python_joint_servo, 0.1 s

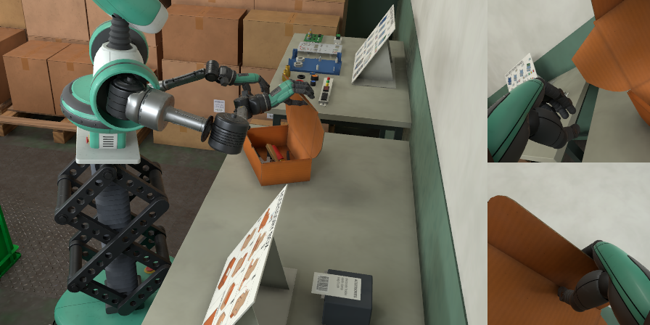R joints 82 31 -97 103 -31 -78 104, 632 -36 261, 91 0 -42, 42 -1 91, 16, tips 15 31 124, 21 62 125, 4 62 125, -12 63 122, -28 66 109. L joints 10 38 -8 121 15 -50 32, 557 241 148, 50 -8 -86, -87 0 -50, 16, tips 15 -31 124, 21 -63 125, 4 -62 126, -12 -63 122, -28 -66 109. Torso joints 249. Base. Camera 8 -1671 993, 21 84 -49, 97 -24 2
right.servo_j([1.439, 0.544, -1.694, 1.803, -0.534, -1.356, 1.819])
right.gripper.move(0.016)
right.move_thumb(0.015, 0.031, 0.124)
right.move_index(0.021, 0.062, 0.125)
right.move_middle(0.004, 0.062, 0.125)
right.move_ring(-0.012, 0.063, 0.122)
right.move_little(-0.028, 0.066, 0.109)
left.servo_j([0.170, 0.665, -0.140, 2.119, 0.256, -0.875, 0.561])
left.gripper.move(0.016)
left.move_thumb(0.015, -0.031, 0.124)
left.move_index(0.021, -0.063, 0.125)
left.move_middle(0.004, -0.062, 0.126)
left.move_ring(-0.012, -0.063, 0.122)
left.move_little(-0.028, -0.066, 0.109)
torso.move(0.249)
base.move(0.000, 0.000, 0.000)

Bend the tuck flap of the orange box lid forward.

right.servo_j([1.356, 0.436, -1.810, 1.544, -0.978, -1.495, 2.081])
right.gripper.move(0.015)
right.move_thumb(0.015, 0.033, 0.124)
right.move_index(0.021, 0.063, 0.126)
right.move_little(-0.028, 0.064, 0.109)
left.servo_j([0.173, 0.665, -0.141, 2.117, 0.257, -0.876, 0.560])
left.move_thumb(0.015, -0.031, 0.125)
left.move_index(0.021, -0.062, 0.125)
